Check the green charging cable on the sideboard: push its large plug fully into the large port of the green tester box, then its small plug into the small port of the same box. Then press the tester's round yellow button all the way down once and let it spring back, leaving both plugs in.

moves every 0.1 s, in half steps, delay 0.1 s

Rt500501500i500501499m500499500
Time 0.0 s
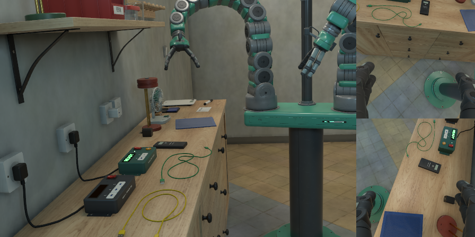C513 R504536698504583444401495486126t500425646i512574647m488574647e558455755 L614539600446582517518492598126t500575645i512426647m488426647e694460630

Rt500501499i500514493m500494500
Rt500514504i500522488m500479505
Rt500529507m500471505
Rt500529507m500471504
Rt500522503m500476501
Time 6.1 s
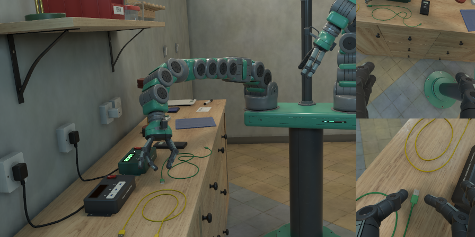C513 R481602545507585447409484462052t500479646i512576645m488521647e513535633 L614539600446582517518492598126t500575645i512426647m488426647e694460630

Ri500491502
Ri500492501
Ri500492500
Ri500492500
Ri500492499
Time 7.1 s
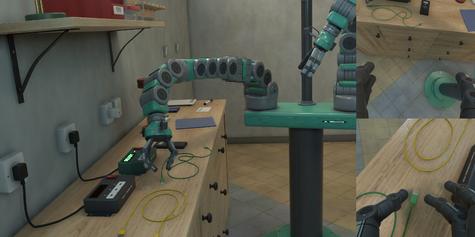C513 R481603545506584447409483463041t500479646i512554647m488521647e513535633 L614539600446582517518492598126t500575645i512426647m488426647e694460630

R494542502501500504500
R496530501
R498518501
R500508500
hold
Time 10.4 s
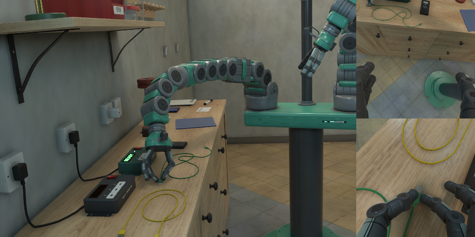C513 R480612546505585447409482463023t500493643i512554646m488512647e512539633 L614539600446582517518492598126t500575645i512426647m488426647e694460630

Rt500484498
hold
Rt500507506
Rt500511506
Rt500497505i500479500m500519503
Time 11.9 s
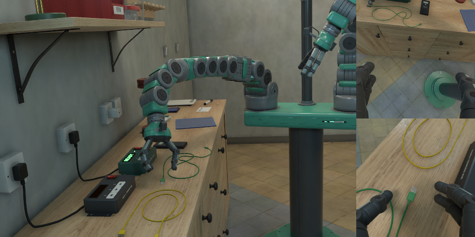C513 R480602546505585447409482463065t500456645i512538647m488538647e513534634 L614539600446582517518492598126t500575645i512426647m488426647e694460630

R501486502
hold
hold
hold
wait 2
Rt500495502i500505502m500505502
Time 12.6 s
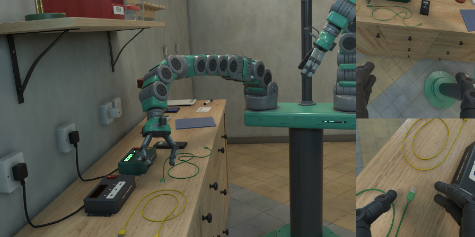C513 R480599547505585447409482463060t500461645i512538647m488538647e513531634 L614539600446582517518492598126t500575645i512426647m488426647e694460630

Rt500484504i500516503m500517503
Rt500473502i500528501m500528501
Rt500471499i500528499m500528499
Rt500480497i500521497m500521497
hold
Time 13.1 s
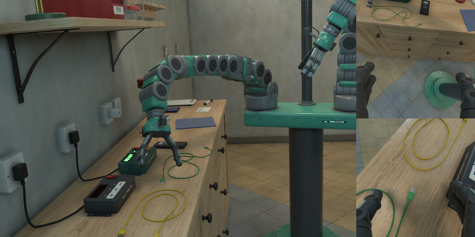C513 R480599547505585447409482463119t500431648i512567648m488567648e513531634 L614539600446582517518492598126t500575645i512426647m488426647e694460630

Rt500496499
Rt500498499
Rt500502500i500498500m500498500
R500500500500502500500t500508500i500492500m500492500
R500502500502504499500t500511500i500488500m500488500
R502502499503508501500t500510499i500489499m500489499
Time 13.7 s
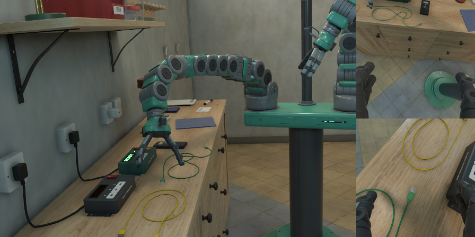C513 R480600547504585447409482463125t500428646i512571647m488571647e513531634 L614539600446582517518492598126t500575645i512426647m488426647e694460630

R501504497503510501500t500508499i500490499m500490499
R501504497504508501500t500506500i500489500m500489500
R497502499504508501500t500506500i500488500m500488500
R499502498502510499500t500506500i500487500m500488500
R499504498502510499500t500507499i500488495m500488495
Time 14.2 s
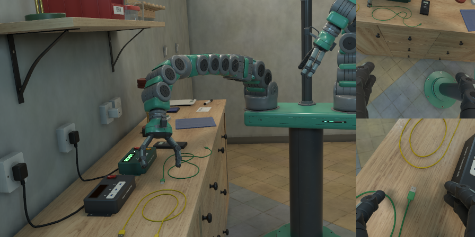C513 R480601546501587450406483469094t500442646i512552647m488552647e516531632 L614539600446582517518492598126t500575645i512426647m488426647e694460630

R501504497504510501500t500508500i500488490m500488490
R501504497504510501500t500508500i500487485m500487485
R499504498504510501500t500509497i500489488m500489488
R499504498504510501500t500509493i500490493m500489493
R501504497504508501500t500510490i500490498m500490498
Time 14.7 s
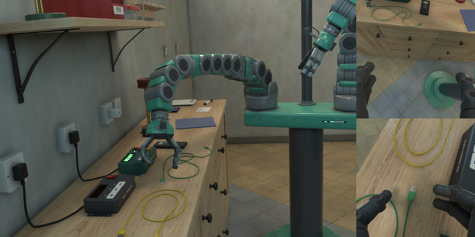C513 R480602546496588453404484477061t500453645i512531633m488532633e518531630 L614539600446582517518492598126t500575645i512426647m488426647e694460630

R502506499504508501500t500512487i500495500m500495500
R502506499504510501500t500511490i500495500m500495500
R502506499504510499500t500509494
R502506499504508499500t500506498m500498500
R502506499504508501500t500505500
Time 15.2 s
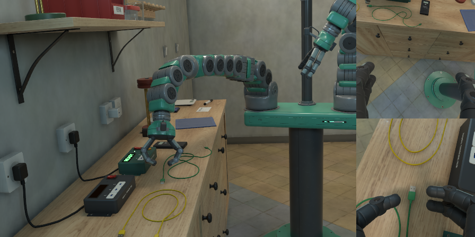C513 R480603546492590456402484485035t500471630i512522631m488522631e521532628 L614539600446582517518492598126t500575645i512426647m488426647e694460630

R503506497503510501500t500505500
R501504497503510501500t500506499i500498499m500498499
R500506500504508501500t500502500i500500501m500499500
R500510500504506501500t500502499i500498499m500497499
R499510498502506499500t500499500i500501500m500501500
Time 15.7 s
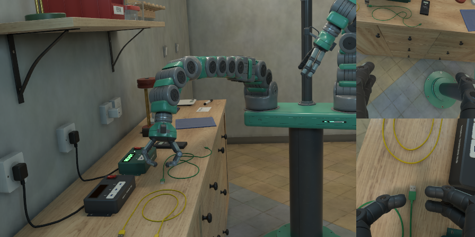C513 R480604546489591460401485492026t500478629i512521630m488521630e523533625 L614539600446582517518492598126t500575645i512426647m488426647e694460630

R499508498502506499500
R499510498503506501500
R499512498503506501500
R500512500502506499500
R500514500502506499500
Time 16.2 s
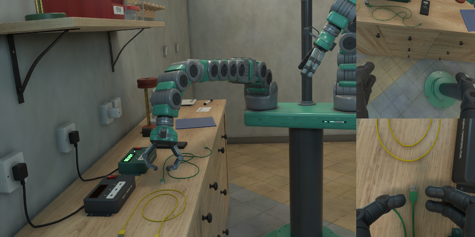C513 R480608545487592463401485497027t500477629i512522630m488521630e524537623 L614539600446582517518492598126t500575645i512426647m488426647e694460630

R500516500503506501500
R502516499503506501500
R502514499502506499500
R500514500502506499500
R498514501502506499500
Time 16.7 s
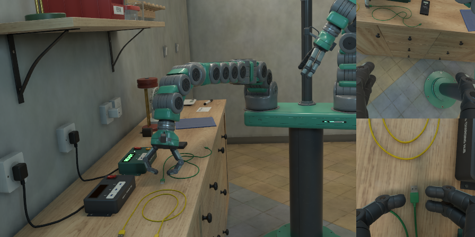C513 R480611545485593465401485503027t500477629i512522630m488522630e526539622 L614539600446582517518492598126t500575645i512426647m488426647e694460630

R500512500503506501500
R500508500503504501500
R500504500
R500502500500502500500
hold
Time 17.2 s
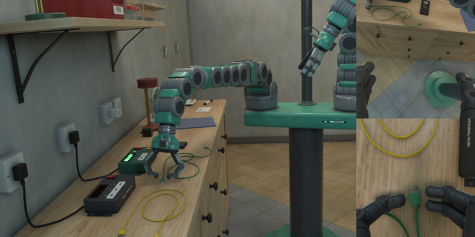C513 R480614545483593468401484506027t500477629i512522630m488522630e526543620 L614539600446582517518492598126t500575645i512426647m488426647e694460630

hold
hold
R500500500
R498504501
R497508499
R499510498
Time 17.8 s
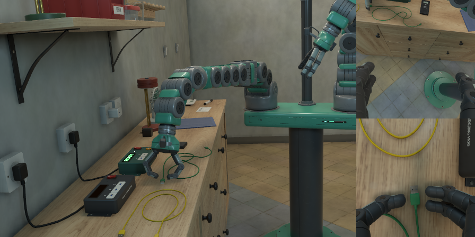C513 R480615545483593468401484507027t500477629i512522630m488522630e527543620 L614539600446582517518492598126t500575645i512426647m488426647e694460630

R500508500
R500508500
R500508500
R500510500
R500512500
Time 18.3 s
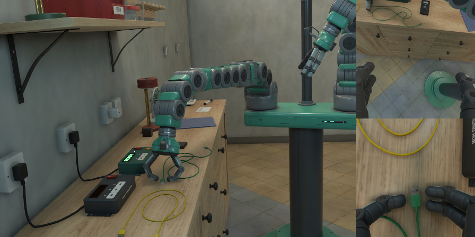C513 R480616545483593468401485507027t500478628i512522630m488522630e526544620 L614539600446582517518492598126t500575645i512426647m488426647e694460630

R500500500t500499502
R498498501t500498503
Rt500498503
hold
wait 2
Rt500502500i500498500m500498500
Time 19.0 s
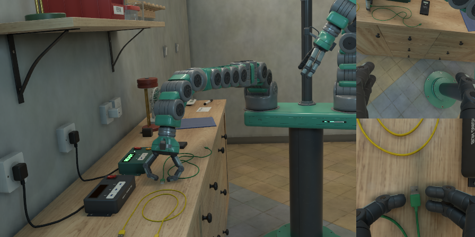C513 R480616545483593468401485507027t500477630i512522630m488522630e526544620 L614539600446582517518492598126t500575645i512426647m488426647e694460630

Rt500505500i500495500m500495500
hold
Ri500495500m500496500
Rt500502500i500495500m500496500
Rt500502500m500496500
Rt500503500i500495500m500496500
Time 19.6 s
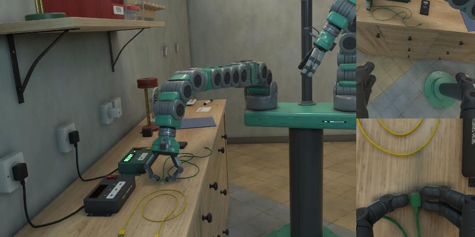C513 R480616545483593468401485507016t500482629i512516630m488516630e526544620 L614539600446582517518492598126t500575645i512426647m488426647e694460630

Rt500503500i500495500m500496500
Rt500499500m500500501
R500502500i500495500m500501500
R499504498i500495500
Ri500495500
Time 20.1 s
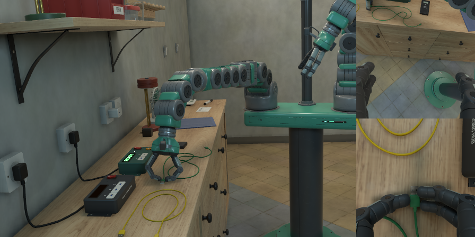C513 R480616545483593468401484507011t500484629i512509630m488514631e526544620 L614539600446582517518492598126t500575645i512426647m488426647e694460630

Rt500501500i500501500m500499500
R500502500t500503499i500500499m500498499
Rt500504499m500497499
Ri500499499
Rm500497500
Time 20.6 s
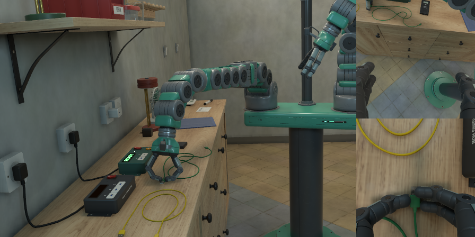C513 R480617545483593468401484507008t500485628i512506630m488513630e526545620 L614539600446582517518492598126t500575645i512426647m488426647e694460630

R500502500
Ri500499500m500496500
Rm500497500
Rt500503499
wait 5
R500498500
R500494500
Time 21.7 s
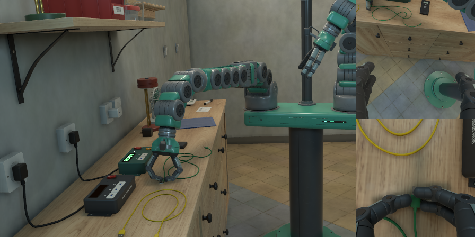C513 R480616545483593468401484507006t500486629i512505629m488513630e526545620 L614539600446582517518492598126t500575645i512426647m488426647e694460630

R499488498m500496499
R499482498t500501500
R500480500
R500480500m500497499
R500488500t500502499
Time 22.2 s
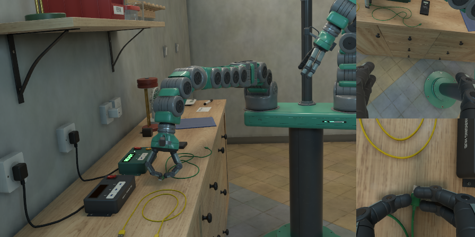C513 R480613545483593468401484507006t500486629i512505629m488512631e526543620 L614539600446582517518492598126t500575645i512426647m488426647e694460630

hold
R500500500
hold
hold
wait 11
R495478510500508500500 Lt500497500i500503500m500503500
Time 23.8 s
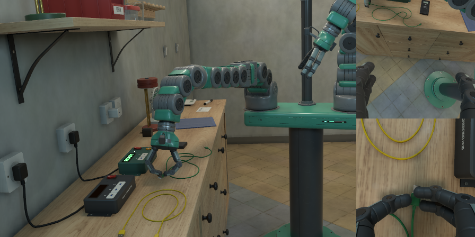C513 R480611545483593468401484507006t500486630i512505629m488512631e526543620 L614539600446582517518492598126t500575645i512426647m488426647e694460630

R491454522500516500500 Lt500492500i500509500m500509500
R484432535500524500500 Lt500488500i500512500m500512500
R482428546502530499500 Lt500489500i500511500m500511500
R482426559502532499500 Lt500491500i500511500m500511500
R485436568502532499500 Lt500494500i500511500m500511500
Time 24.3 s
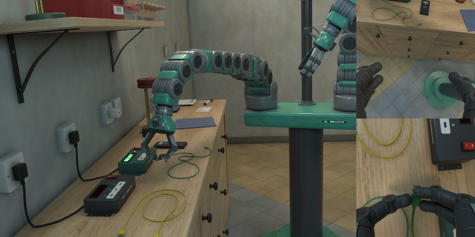C513 R476597553477593471405485526006t500486630i512505629m488512631e529528624 L614539600446582517518492598106t500562646i512439647m488439647e694460630

R488442576500532500500t500503498i500499500m500497499 Lt500495500i500511500m500511500
R492454581502532499500 Lt500494500i500511500m500511500
R495464590502532499500t500504498m500496499 Lt500493500i500511496m500511496
R499470591502530499500i500499500m500496498 Lt500492499i500511491m500511491
R504478594502530499500 Lt500492500i500512486m500512486
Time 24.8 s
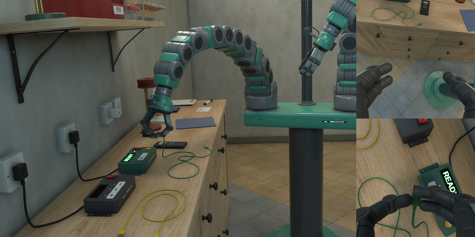C513 R474584575470593479416485552005t500486629i512504629m488513631e532504636 L614539600446582517518492598079t500553646i512457645m488457645e694460630

R511486594502532499500m500495498 L498502501t500491496i500512487m500512487
R517488594502532499500 L487508500497504499500t500491493i500511492m500511492
R522498596503532497500 L474516498496508495500t500491490i500510497m500510497
R529502592501532497500 L461524498494510494500t500489487i500510499m500510499
R534504588501532497500 L453530499493512492500t500489490i500511500m500511500
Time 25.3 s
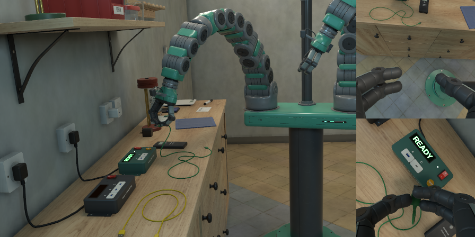C513 R478582601466593488435485574005t500486629i512504629m488513631e537489652 L611542599448584517522493597047t500538637i512474631m488474631e691461629

R542508587503532497500 L451530500493514492500t500491494i500505500m500505500
R548512585501532497500 L451530500491516492500t500494498i500505500m500505500
R550512580502532499500 L450530502492516494500t500495500
R552516579501534497500 L451532504492514494500t500494500
R555518576501534497500 L451532504491514492500t500493500
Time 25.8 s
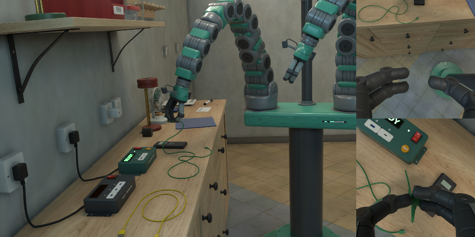C513 R491584624464593499459485590005t500486629i512504629m488513631e548481661 L598550600457588518535497594026t500526629i512483631m488483631e673463626

R555520576501532497500 L451530506491516492500t500494500
R552522578501532497500 L449530507492516494500t500495500
R548522579501532496500 L449530507492516494500t500499499i500502499m500502499
R542528581503532495500 L450530509492516494500t500495497i500505498m500505498
R535530585503532497500 L451528510492516494500t500499500i500501500m500501500
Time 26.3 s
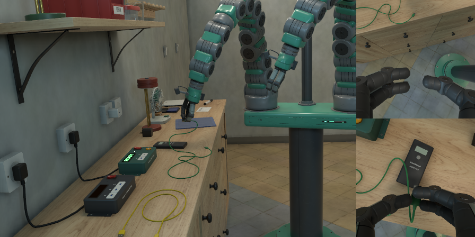C513 R504590645466594509487486598005t500486629i512504629m488513631e561478667 L585558602466592518548501587017t500519629i512485630m488485630e656467625

R526530584501532497500 L451530512492516494500t500499501i500498501m500498501
R518534585499532498500 L451530512492516494500i500497501m500497501
R511540587501532497500t500503499 L451528512492518496500
R502542586501532497500m500495497 L451528512492518496500
R495546580499530498500t500502499m500496498e478530503 L453530516492518496500
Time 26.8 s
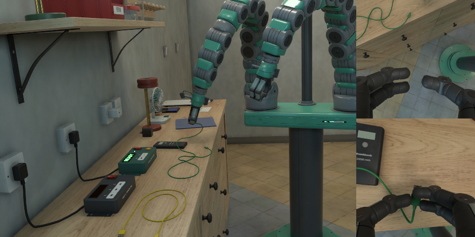C513 R510599669472594518516486598005t500486630i512504629m488513631e564481671 L572566605473595516562505578016t500517629i512484631m488484631e639472627

R489548573499528498500i500501501e474536498 L453530518492516496500
R489546561502522499500e468534498 L455526517492516496500
R490542546502516499500e466530499 L460522514492514496500
R494536527500510500500 L470518510495510497500
R498528513 L479514507497508499500
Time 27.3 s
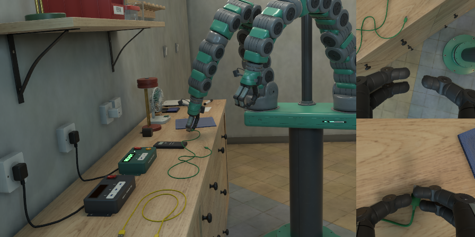C513 R508611685477594523536486592005t500486630i512505630m488512631e556489672 L560573609479597513573507568017t500517629i512484631m488484631e624478630

R499520504 L489508506
R498514501500500500500
R497508499
hold
hold
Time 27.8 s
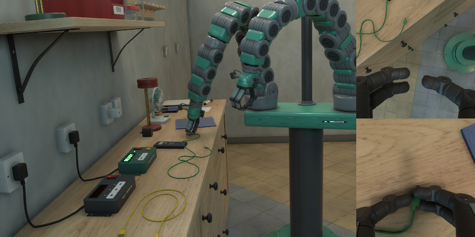C513 R508615686477594524537486592005t500486630i512505630m488512631e553493670 L558575610480597513575507566017t500517629i512484631m488484631e621480631

hold
Rt500501499m500498499 Lt500498500i500501500m500501500
Rt500500499m500499500 Lt500495498i500503499m500503499
Rt500499500i500501500m500501500 Lt500498499i500501499m500501499
Rt500498500i500502500m500502500 Lt500495498i500504499m500504499
Rt500497500i500503500m500503500 Lt500501501i500500501m500500501
Rt500497500i500504500m500504500
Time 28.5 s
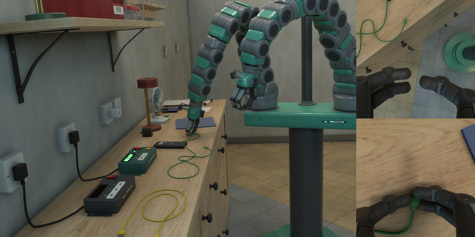C513 R508615686477594524537486592007t500485630i512505630m488513631e553493670 L558575610480597513575507566011t500514628i512486630m488486630e621480631

Rt500493500i500514501m500508500
Rt500493500i500515500m500508499
Ri500512500m500505499
Rt500498500
hold
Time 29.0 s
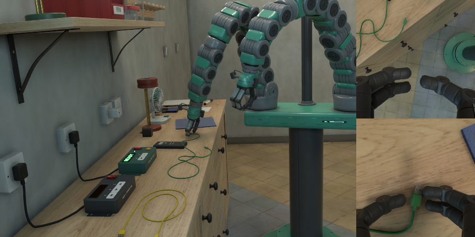C513 R508615686477594524537486592027t500477630i512520630m488522631e553493670 L558575610480597513575507566012t500515629i512486631m488486631e621480631

hold
hold
hold
R500498500
R500496500
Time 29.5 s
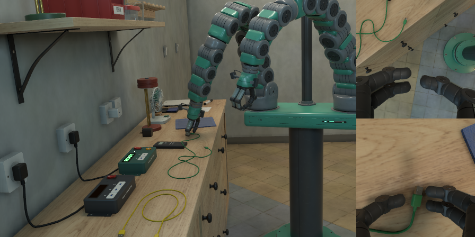C513 R508615686477594524537486592028t500477630i512522630m488522630e553493670 L558575610480597513575507566012t500515629i512486631m488486631e621480631

R500490500 L492504509497506499500
R500482500 L478508529495518497500
R500474500 L462514551492532496500
R501468502498502501500 L450518565490542497500
R497462505497504499500 L443520574489546498500
